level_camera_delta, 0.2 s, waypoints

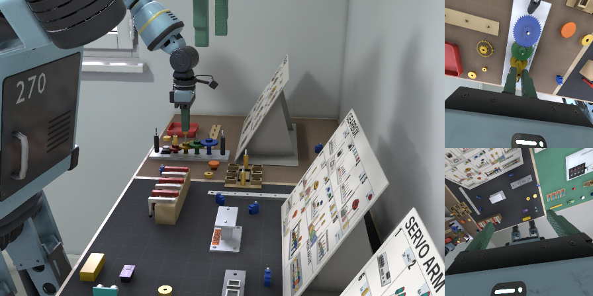R -16 122 857, 0 100 0, -24 0 -97, 110. L -111 500 1533, -1 100 1, -10 1 -99, 12. Base. Camera 600, 0 35 94, 100 0 0

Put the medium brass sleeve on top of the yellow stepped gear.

R500500500 L499504500500500500489
